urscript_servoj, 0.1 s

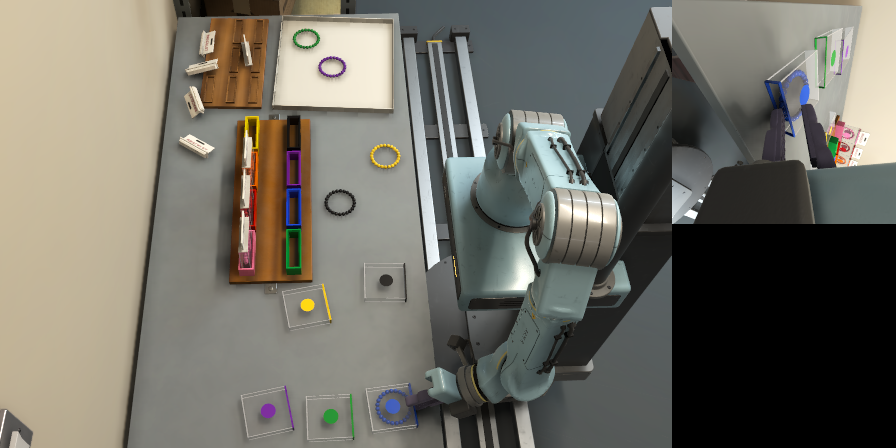R joints -81 49 -1 125 -117 63 66, 282 413 18, 82 8 -57, 57 5 82, 18. Torso joints 495. Base. Camera 442 833 1281, -2 -53 -85, -100 3 0
servoj([-1.4212, 0.8517, -0.0126, 2.1831, -2.0475, 1.0946, 1.1512])
rq_move(190)
set_torso([0.495])
set_base([0.000, 0.000, 0.0000])

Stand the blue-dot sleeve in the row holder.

servoj([-1.4125, 0.8523, -0.0156, 2.1774, -2.0519, 1.0880, 1.1479])
